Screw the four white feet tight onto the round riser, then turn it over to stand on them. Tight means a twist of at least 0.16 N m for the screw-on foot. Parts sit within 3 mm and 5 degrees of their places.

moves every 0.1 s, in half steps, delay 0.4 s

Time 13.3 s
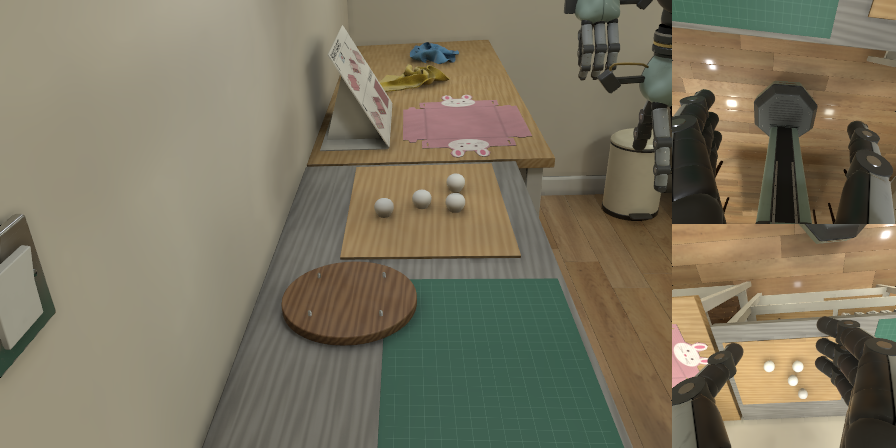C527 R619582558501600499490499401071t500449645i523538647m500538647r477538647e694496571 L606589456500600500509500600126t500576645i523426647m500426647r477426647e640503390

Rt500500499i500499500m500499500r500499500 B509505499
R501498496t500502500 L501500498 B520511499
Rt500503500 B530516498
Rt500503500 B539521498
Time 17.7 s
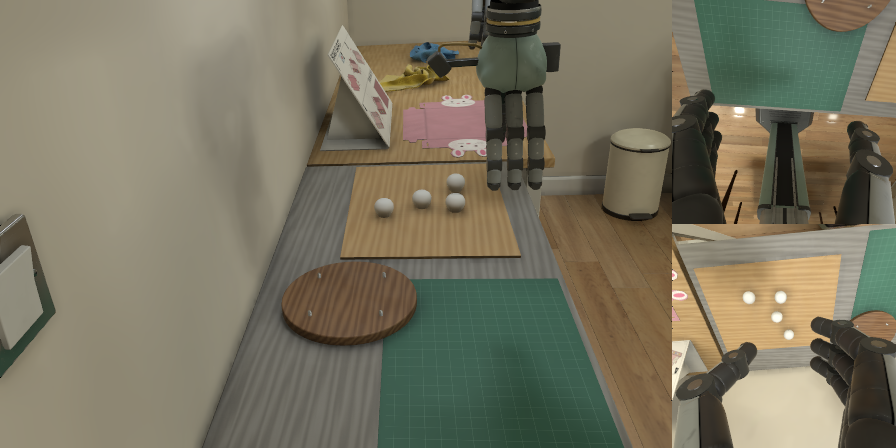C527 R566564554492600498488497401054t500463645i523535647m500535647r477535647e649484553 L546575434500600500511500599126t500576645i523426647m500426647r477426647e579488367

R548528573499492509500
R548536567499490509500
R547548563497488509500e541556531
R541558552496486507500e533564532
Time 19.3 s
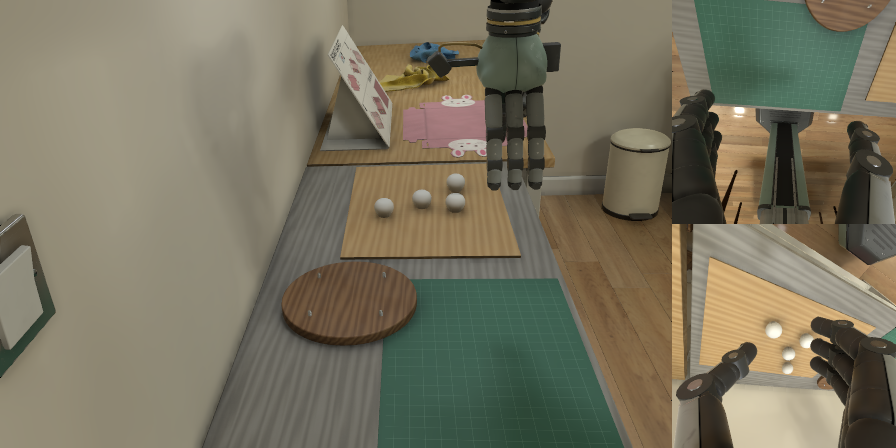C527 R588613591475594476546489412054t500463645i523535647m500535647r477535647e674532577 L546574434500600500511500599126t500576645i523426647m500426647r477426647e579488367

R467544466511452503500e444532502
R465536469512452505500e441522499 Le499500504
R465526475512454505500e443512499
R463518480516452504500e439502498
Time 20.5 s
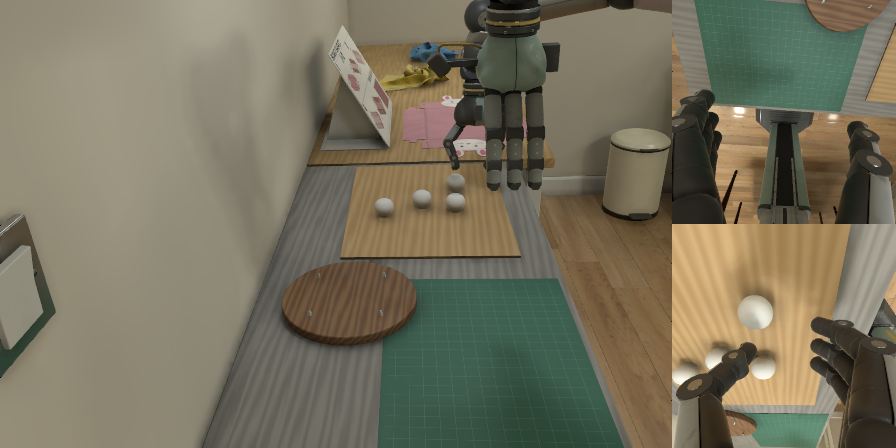C527 R567637577495598482600504495054t500463645i523535647m500535647r477535647e642547578 L546575434500600500511500599126t500576645i523426647m500426647r477426647e579488367

R488484508512480498500e472484490
R490486509510484499500e479484494
R492488509508488500500e481490493
R495490506506492500500e486490494
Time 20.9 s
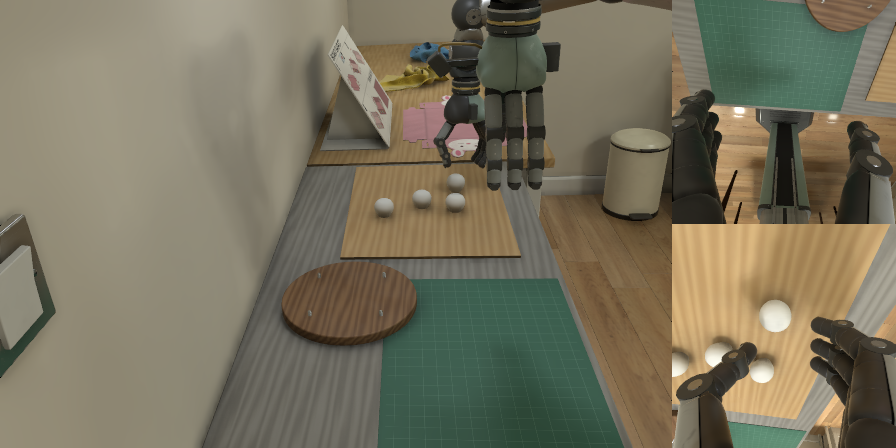C527 R563635580498600492598503518054t500463645i523535647m500535647r477535647e635543576 L546575434500600500511500599126t500576645i523426647m500426647r477426647e579488367

R499492502504494499500e488494495
hold
hold
hold
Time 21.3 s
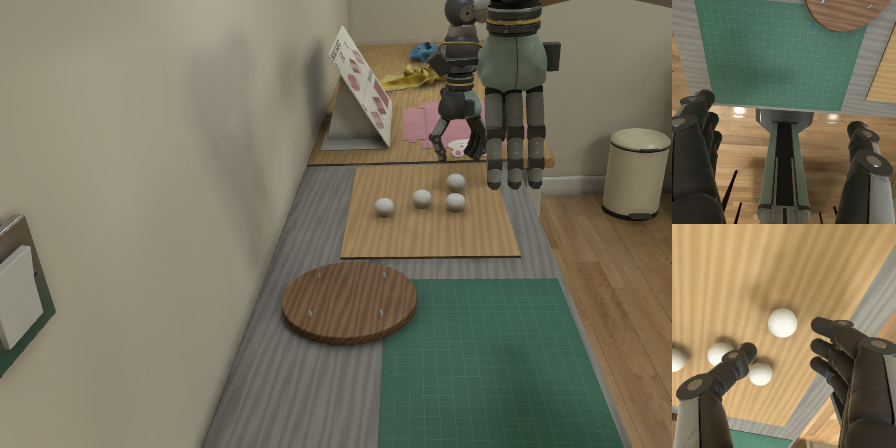C527 R561633583500600499596501529054t500463645i523535647m500535647r477535647e631540575 L546575434500600500511500599126t500576645i523426647m500426647r477426647e579488367

R501512496
R501528496502500501500
R499544496
R499552496
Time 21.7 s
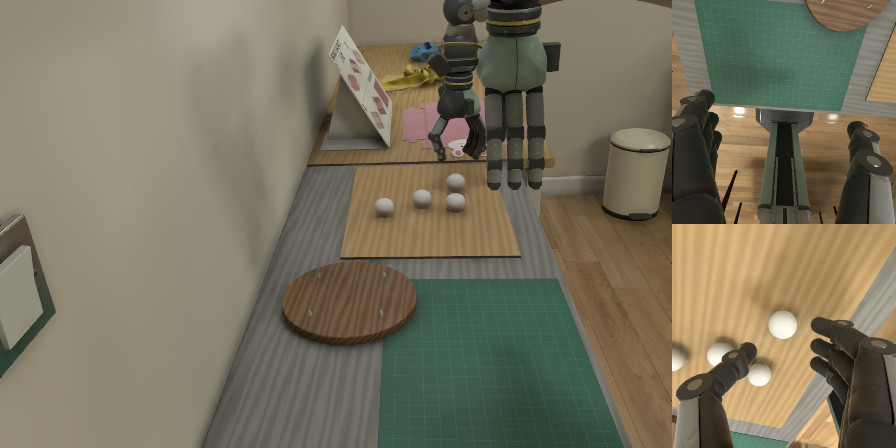C527 R560632583500600499595500531054t500463645i523535647m500535647r477535647e630539575 L546574434500600500511500599126t500576645i523426647m500426647r477426647e579488367

R501548496
R501536498
R501524498
R501516498
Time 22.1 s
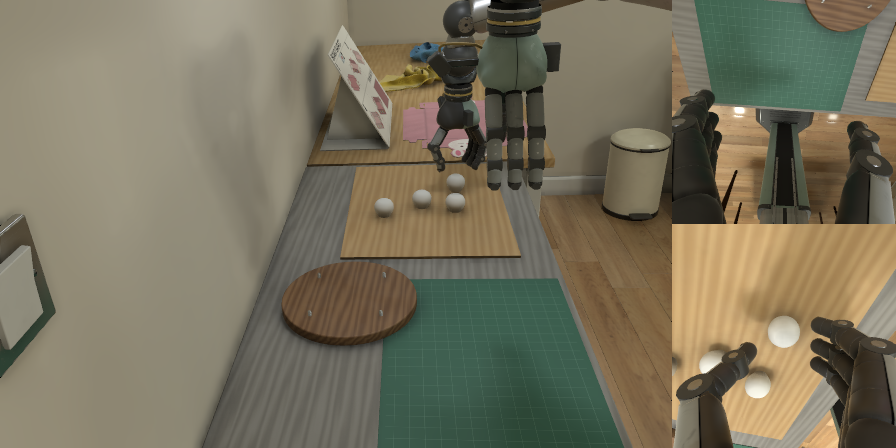C527 R560640583500600500595500531054t500463645i523535647m500535647r477535647e629541574 L546574434500600500511500599126t500576645i523426647m500426647r477426647e579488367

R501508498
hold
hold
hold
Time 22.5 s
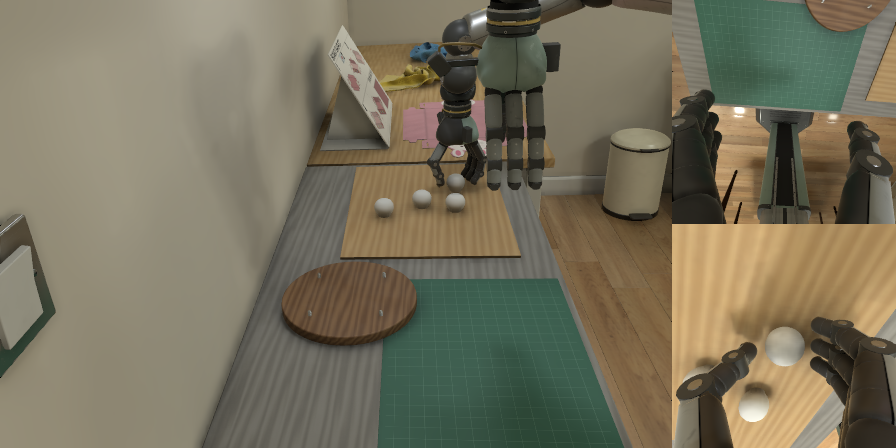C527 R560647582500600500595500531054t500463645i523535647m500535647r477535647e627544574 L546575434500600500511500599126t500576645i523426647m500426647r477426647e579488367

Rt500504500i500497500m500497500r500497500 L501508477501500504500
R501496498500502500500t500507500i500493500m500493500r500493500 L498520453500500508500
R503496497500504500500t500510500i500490500m500490500r500490500 L495530430501500510500
R503496497500504500500t500512500i500489500m500489500r500489500 L496536418503500510500
R501498498500504500500t500503500i500499500m500499500r500499500 L494538412503500510500
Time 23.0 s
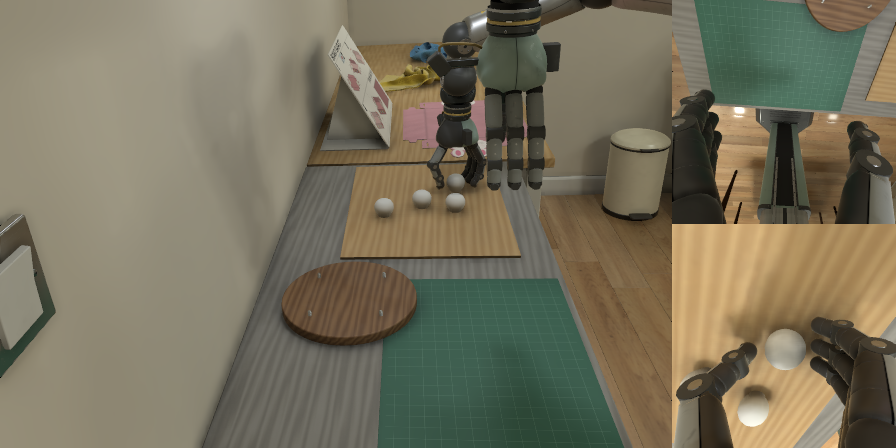C527 R560648582500600500595500531054t500463645i523535647m500535647r477535647e627544574 L546574434500600500511500599126t500576645i523426647m500426647r477426647e579488367

Rt500506498i500499499m500497499r500499499 L495538414501500510500
R502498499500502500500t500509497i500498499m500494498r500498499 L495538416501500510500e514520431
R502494499500504500500i500496499m500493498r500496499 L493538416501500510500
R502476499t500509497i500495499m500490498r500495499 L493536414501500510500
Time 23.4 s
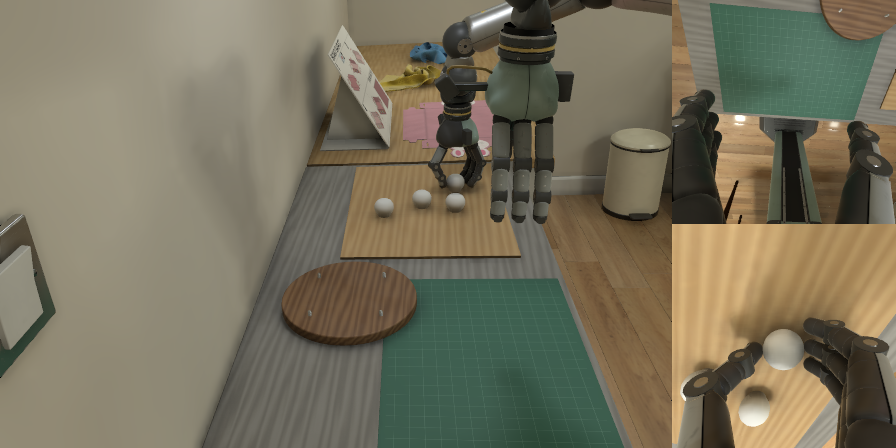C527 R560648582500600500596500529038t500471645i523526647m500527647r477526647e627545574 L545581421494600501511500599126t500576645i523426647m500426647r477426647e580491353

R503454497501498502500 L495538414501500510500
R501430489501484502500t500508498m500489498 L495534422501500510500
R497418478500472500500m500488497 L495530430501500510500
R484436448500466500500i500499500 L497522449501500510500
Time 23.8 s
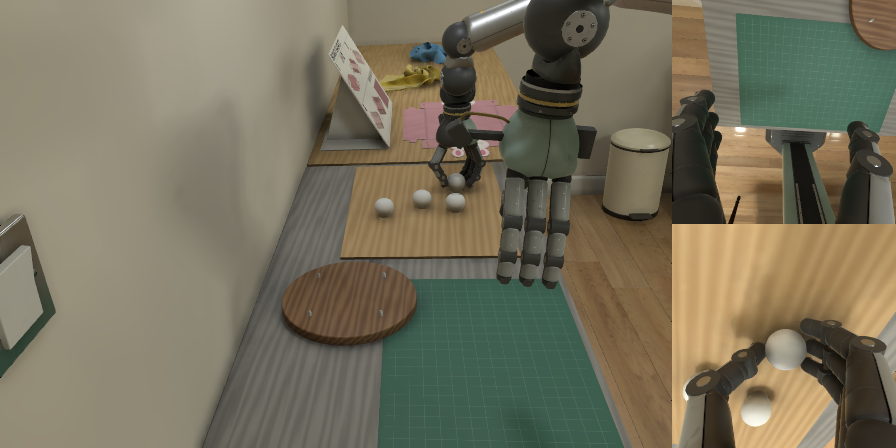C527 R560648582500600500596500526037t500474644i523523646m500529647r477523646e627544573 L542589402486599502511499599126t500576645i523426647m500426647r477426647e583496336

R470460417502464499500r500499500 L498518461501500510500
R465484400501464498500 L500508479
R464496396499464498500e446482475 L500502492
R465500393500464500500e443474469 Le500492506
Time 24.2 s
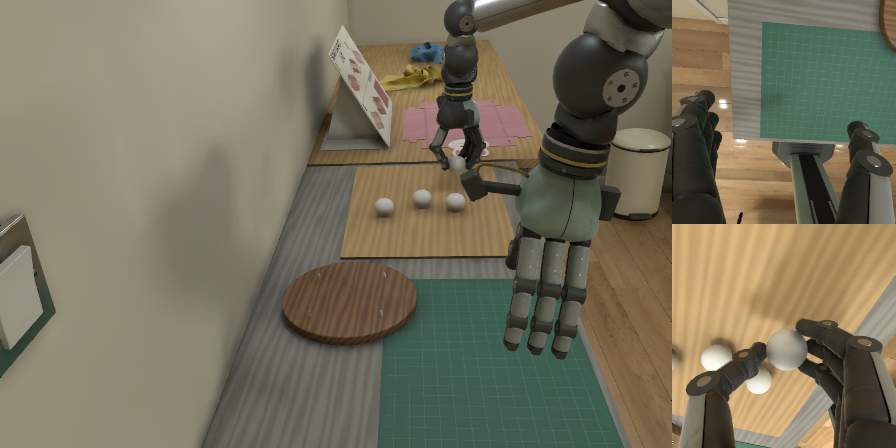C527 R559635580499600500593501536036t500475644i523520645m500529647r477521645e630540575 L541597386479598503511499599126t500576645i523426647m500426647r477426647e589504321

R468496395500464500500e439476464
R468496395500464500500e438486462
R466498397500466500500e440492460
R464498396498466501500e438492454
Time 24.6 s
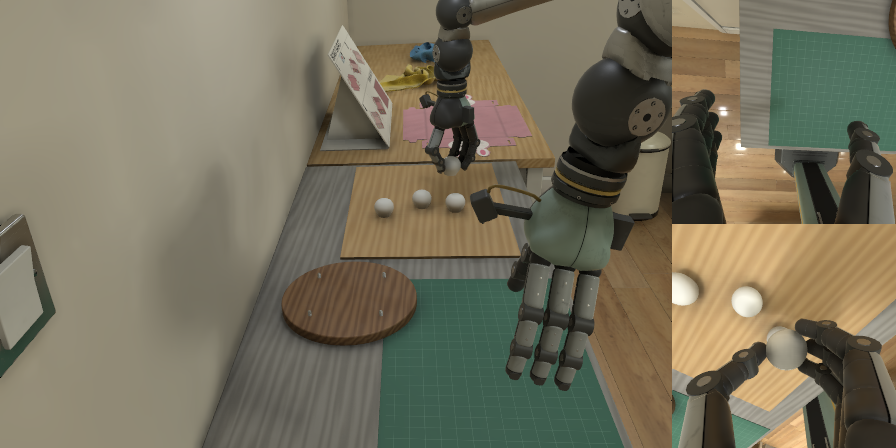C527 R553630563500600500582500557036t500475644i523520645m500529647r477520645e622537571 L540600380475597504511499599126t500576645i523426647m500426647r477426647e592508316

R463498394498464501500e433492445 L502498499
R466498395500464500500
R465498393500464500500
R465498393500464500500
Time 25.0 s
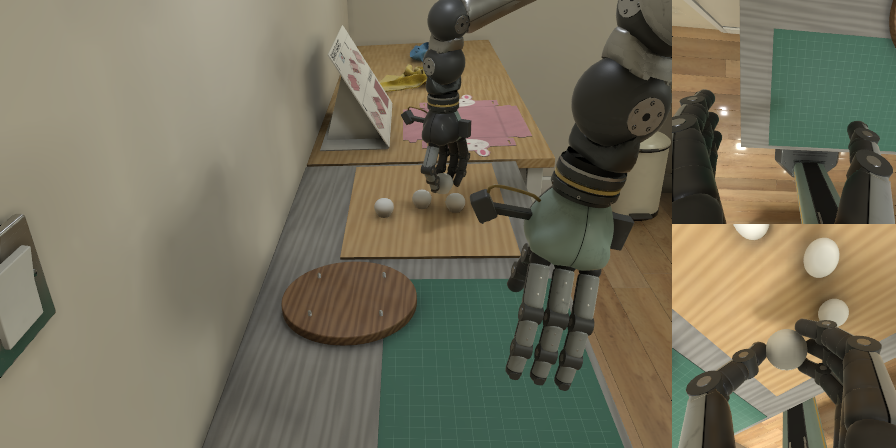C527 R544630538500600501561499579036t500475644i523520645m500529647r477520645e609533563 L540600380475597503511500599126t500576645i523426647m500426647r477426647e592507317

R466498395501464502500
R466498397499466502500
R468498395498464501500
R466498395500464500500
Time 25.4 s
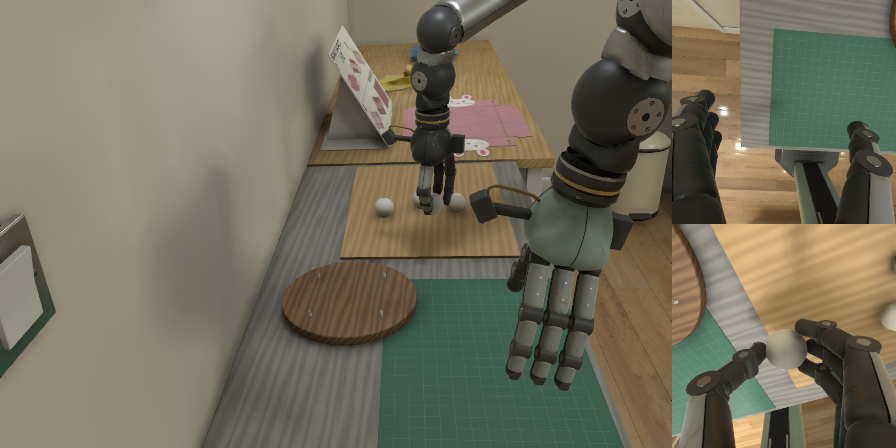C527 R537630518500600500541500591036t500475644i523519645m500529647r477520645e595531551 L540600380475597503511500599126t500576645i523426647m500426647r477426647e592507317

R467500399501466502500
R470506409501466502500m500487497r500498500
R474514422500464500500
R481518439500464500500
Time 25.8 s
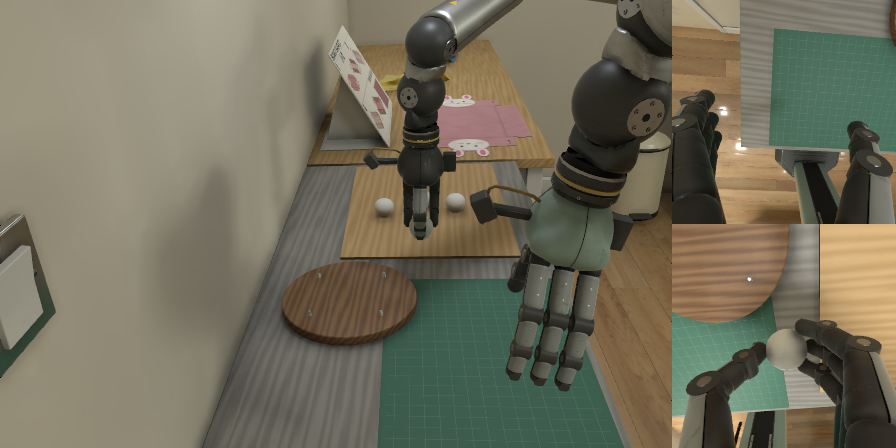C527 R528630492500600500511500599036t500475644i523519645m500529647r477520645e583531535 L540600380475597503511500599126t500576645i523426647m500426647r477426647e592507317

R488518460500466500500
R494510481499480502500
R501502496499494502500
hold
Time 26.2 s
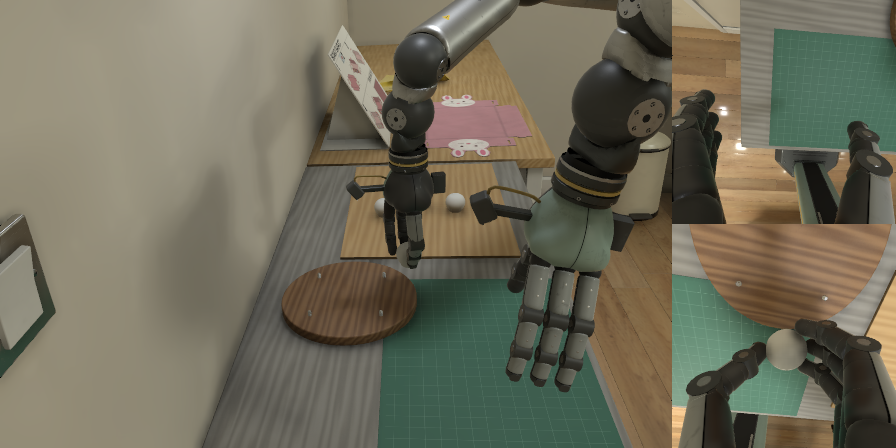C527 R520632472500600500484500599036t500475644i523519645m500529647r477520645e575532516 L540600380475597503511499599126t500576645i523426647m500426647r477426647e592507317

hold
hold
hold
R501498504
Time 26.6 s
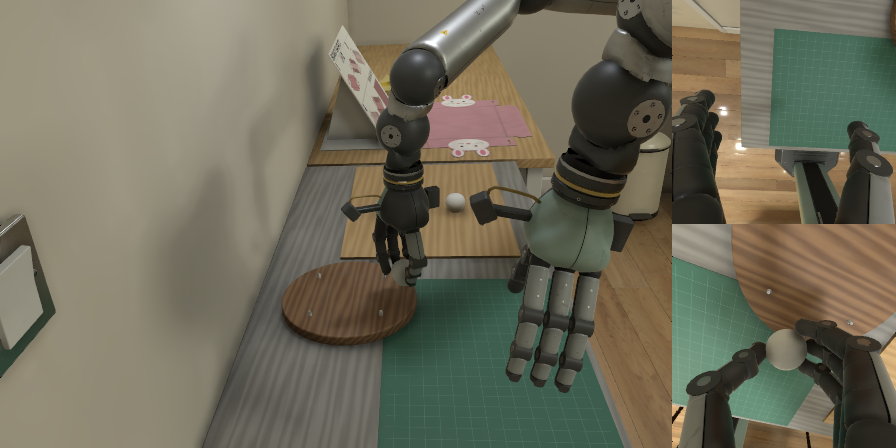C527 R518635466500600500469500595036t500475644i523519645m500528647r477519646e573533510 L540600380475597503511499599126t500576645i523426647m500426647r477426647e592507317

R502498506
L505496503
R503498503
L502498501
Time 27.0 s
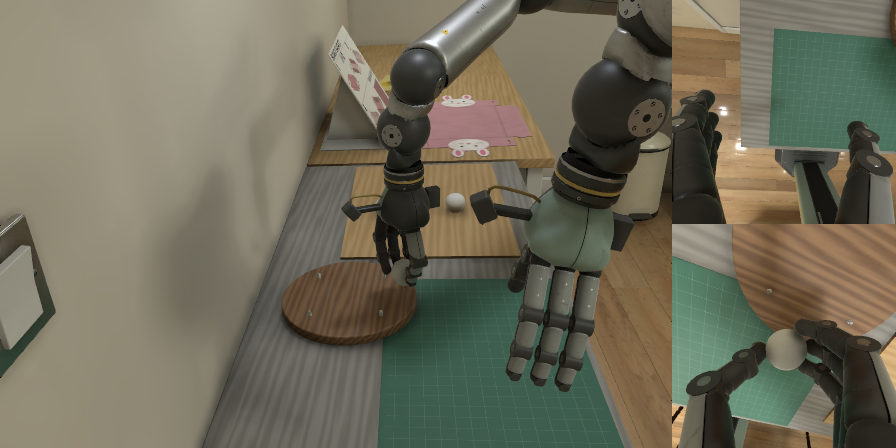C527 R518635466500600500469500595036t500475644i523519645m500528647r477519646e573533510 L540600380475597503511499599126t500576645i523426647m500426647r477426647e592507317

hold
R495500497
R483504486
R472508475
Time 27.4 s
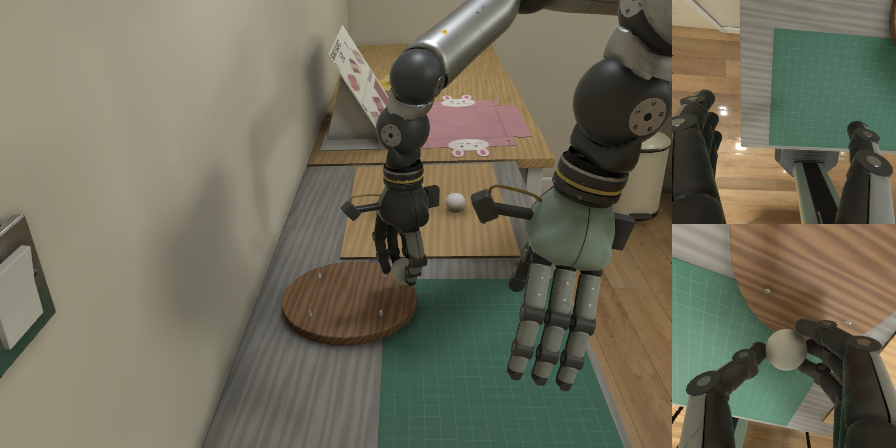C527 R518635467499600500469500595036t500475644i523519645m500528647r477519646e573533510 L540600380475597503511499599126t500576645i523426647m500426647r477426647e592507317

R463512469
R467514473
R477516480
R488516489500500500500
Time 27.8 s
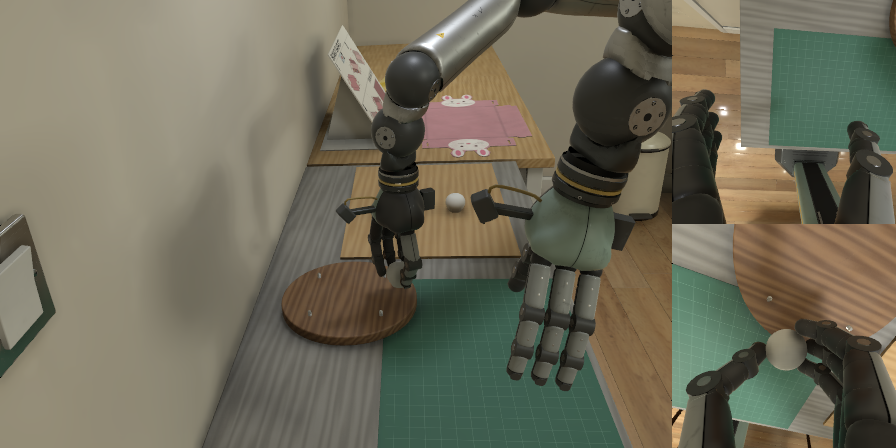C527 R516635466499600500469500595036t500475644i523519645m500528647r477519646e572534507 L540600380475597503511499599126t500576645i523426647m500426647r477426647e592507317

R497516497
R501514502
R503512503
R502508501
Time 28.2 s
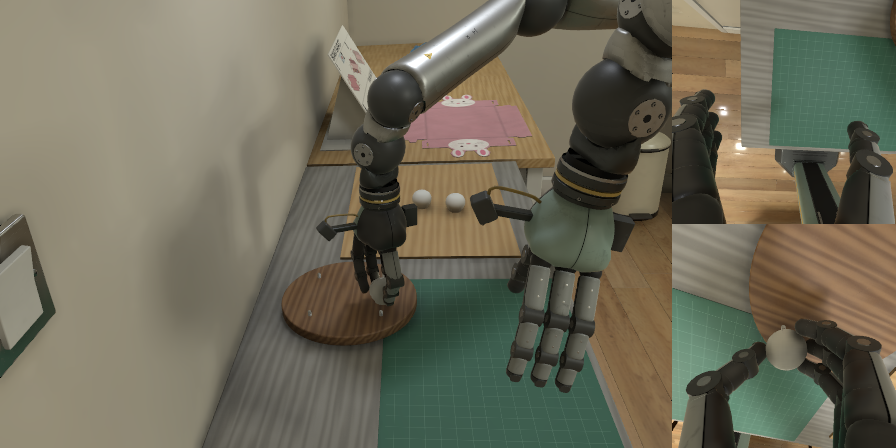C527 R509639459500600500469500595036t500475644i523519645m500528647r477519646e571539495 L540600380475597503511499599126t500576645i523426647m500426647r477426647e592507317

R502506501
R503506503
R503506503
R503506503
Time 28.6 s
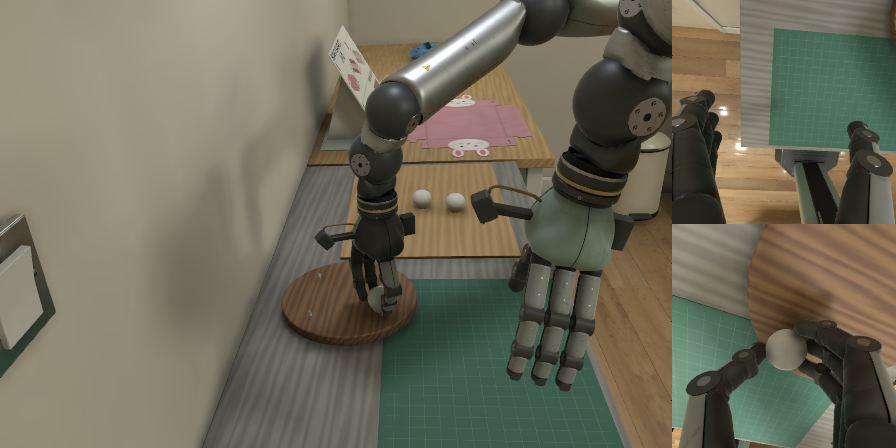C527 R508642459500600500469500595036t500475644i523519645m500528647r477519646e571542492 L540600380475597503511499599126t500576645i523426647m500426647r477426647e592507317

hold
hold
R503502503500550500500t500510498i500498500m500487497
R501502504500600500500t500514496i500496499m500484496r500497499
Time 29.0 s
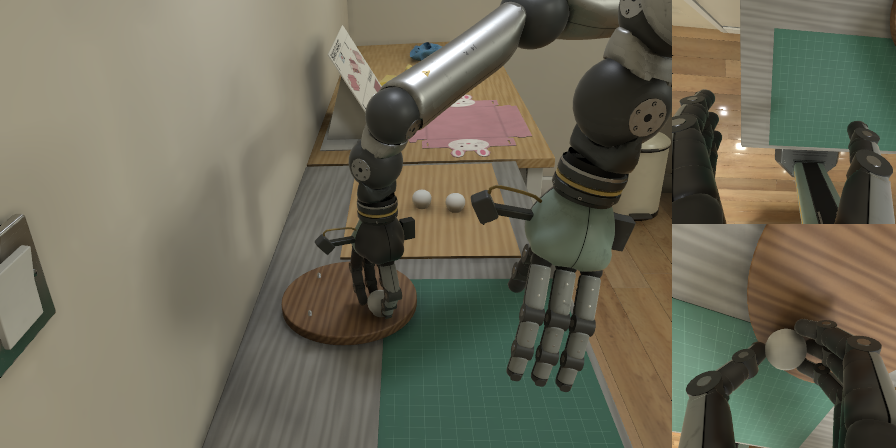C527 R508644459500600500469500595036t500474644i523519645m500528647r477519645e570543491 L540600380475597503511499599126t500576645i523426647m500426647r477426647e592507317

R501502504499618498500t500515496r500496499
R501502504499620498500i500497499m500483495
R502502506500620500500
R502502506500620500500t500512497i500499500m500484496r500498499
R502502508500620500500m500486496r500499499
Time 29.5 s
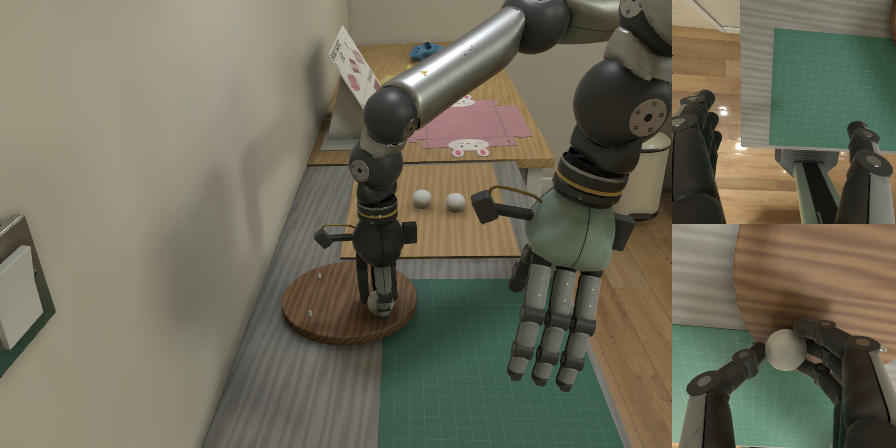C527 R508644459500600501504499600035t500475644i523518645m500528647r477518645e570546491 L540600380475597503511499599126t500576645i523426647m500426647r477426647e592507317

R504500507500616500500t500510498i500500501m500487497e503510497
R504502507500616500500m500486497r500499500
R504502507500618500500m500485496r500500501
R506502506500620500500t500509497m500488497
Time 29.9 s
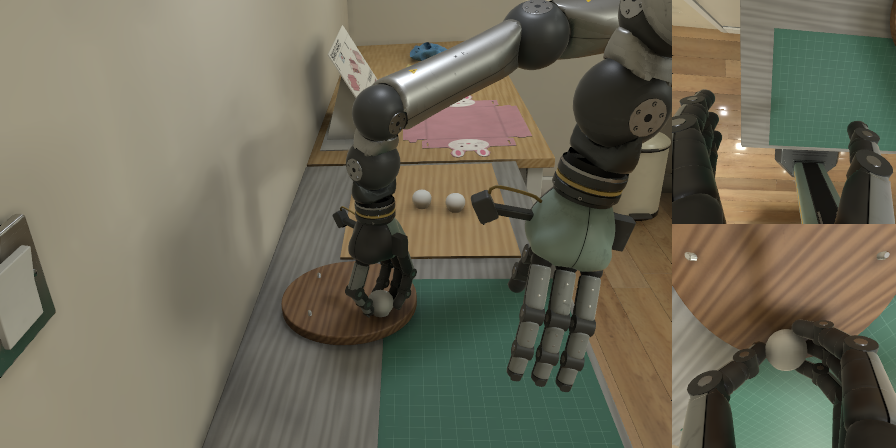C527 R507644459501600500580499559035t500475644i523517644m500528646r477517645e571551489 L540600380475597503511499599126t500576645i523426647m500426647r477426647e592507317

R506502506501622502500t500508498
R506502506500618500500t500507499i500501500m500489498
R506500506500620500500t500506499r500500499
R506502505500620500500t500505499m500489498
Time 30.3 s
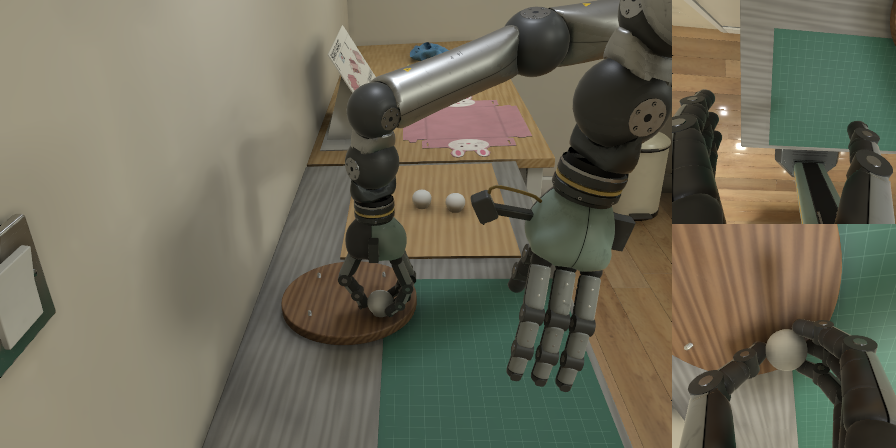C527 R507644459501600500598499478035t500475645i523517645m500528646r477518645e571553489 L540600380475597503511499599126t500576645i523426647m500426647r477426647e592507317

R507502504500622500500i500501500m500490498r500501500e504508499
R507500504500620500500t500504499i500501500
R505500503500620500500i500502500m500488498
R505500503500618500500r500501500
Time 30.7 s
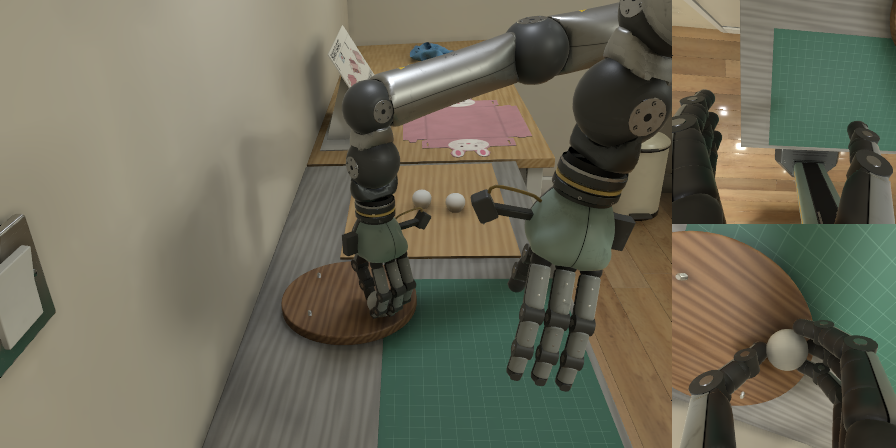C527 R507644460500600500544500410036t500475645i523518646m500529647r477518646e571556490 L540600380475597503511499599126t500576645i523426647m500426647r477426647e592507317

R507500502501620502500m500487497
R505500503501620502500t500505498
R504500501498620501500t500506498i500499500r500499500
R504498501498622501500t500507498
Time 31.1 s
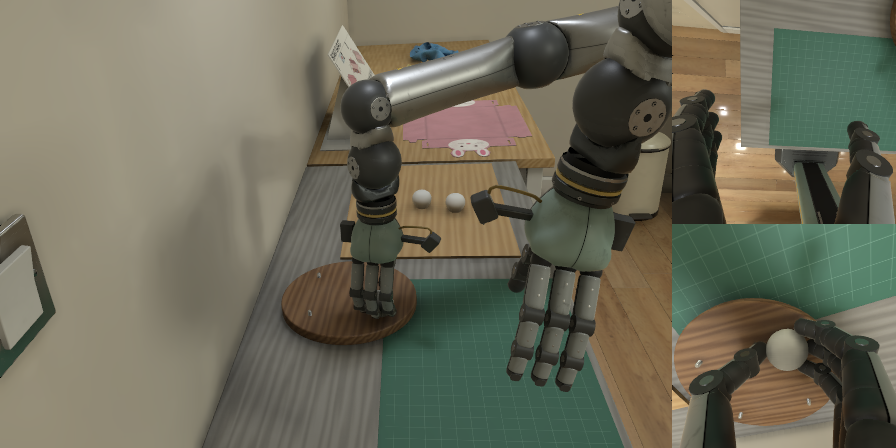C527 R508644460501600500456501410036t500475645i523519646m500529647r477519646e571558490 L540600380475597503511499599126t500576645i523426647m500426647r477426647e592507317

R504498501500612500500t500509498i500498500m500487497r500498500
R504498501500572500500t500510497i500498499r500498499e501494491
R504498501498528501500
Rm500486497
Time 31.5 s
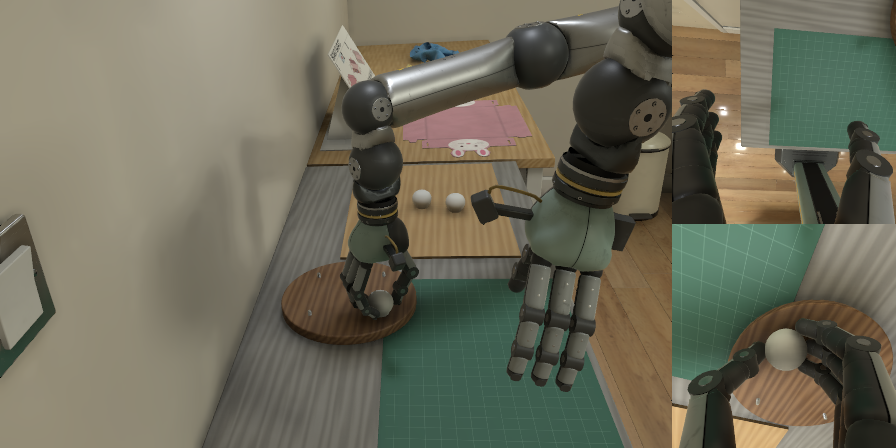C527 R508644459500600501402500478035t500474645i523520646m500528647r477520646e571558491 L540600380475597503511499599126t500576645i523426647m500426647r477426647e592507317

hold
hold
hold
R505498503
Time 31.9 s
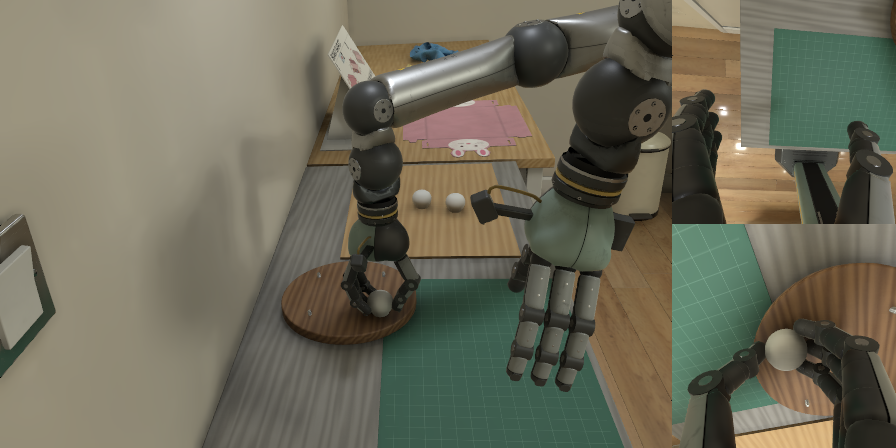C527 R508645459501600501405500532035t500475645i523518645m500528647r477518645e571558491 L540600380475597503511499599126t500576645i523426647m500426647r477426647e592507317

hold
hold
R507498502500502500500t500505499m500492498
Rt500501500m500499500
Rt500499500i500501500m500501500r500501500
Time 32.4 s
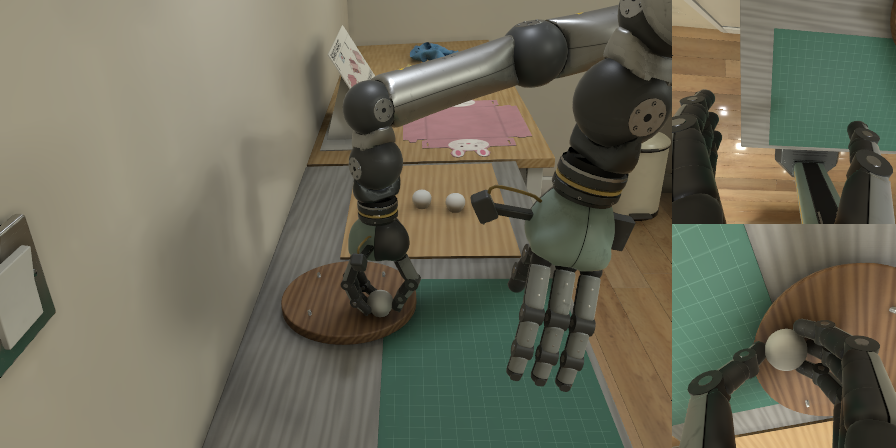C527 R508644459500600500405500532035t500475645i523518645m500528647r477517645e571558492 L540600380475597503511499599126t500576645i523426647m500426647r477426647e592507317

R505498503500496500500t500499500
R505498503500476500500t500499500i500502500r500502500e497490490
R502498501500452500500t500498500m500501500r500502500e497476490
R502496501501420502500t500495500i500505500m500504500r500505500e495460497
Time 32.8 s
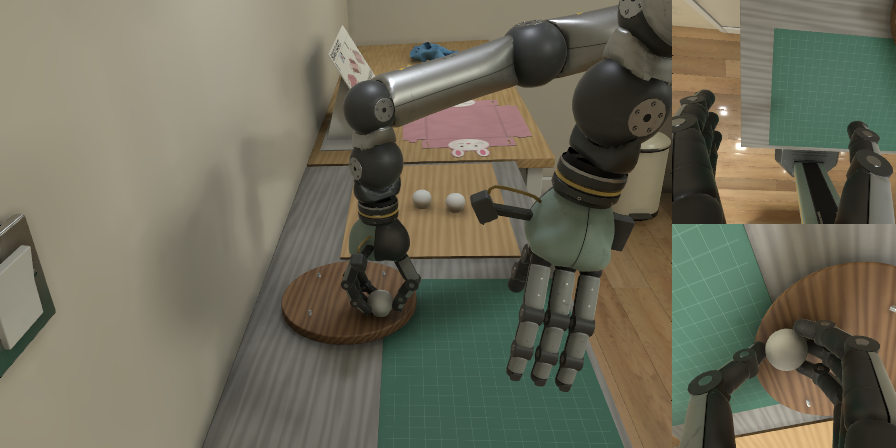C527 R508644459500600500406500533037t500474645i523518645m500529647r477518645e571558492 L540600380475597503511499599126t500576645i523426647m500426647r477426647e592507317

R502496501501396502500t500491500i500511501m500507499r500511501
R502496506500388500500m500505499r500511501e498472492
R501498504499386498500t500496499i500508501m500502499r500509501
R501494504500384500500t500499500m500499500r500505501
